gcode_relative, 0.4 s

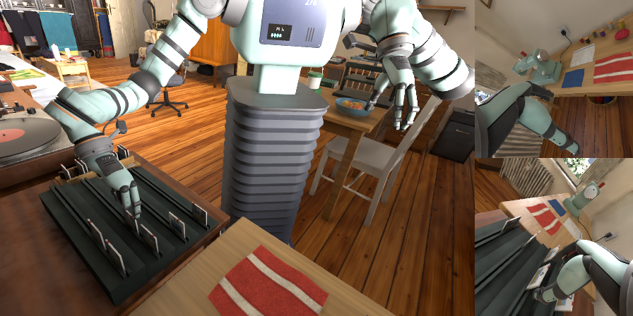R 425 -409 864, 0 0 -100, 73 68 0, 40, tips 13 3 104, 13 75 105, 5 37 62. L 389 114 1060, 0 0 -100, -100 0 0, 81, tips 13 10 103, 18 -89 104, 3 -90 105. Base. Camera 807 -256 1217, -84 15 -52, 13 99 7

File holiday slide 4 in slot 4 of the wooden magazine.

T1 G91 G1 X2.1 Y1.3 Z-0.7 A0.0 B0.0 C0.0 S40.2
